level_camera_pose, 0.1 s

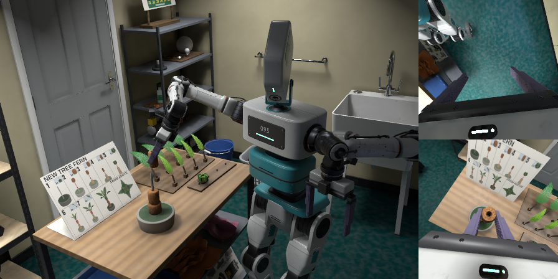R -271 755 1504, -48 87 11, 20 -1 98, 37. L 343 781 1061, 0 100 0, 63 0 -78, 128. Base. Camera 1069, -2 41 91, 100 4 0
R432689626452587511520499598037 L586695515500600500563500422128 B500500500

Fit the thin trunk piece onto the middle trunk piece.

R430687622450586501503500600027
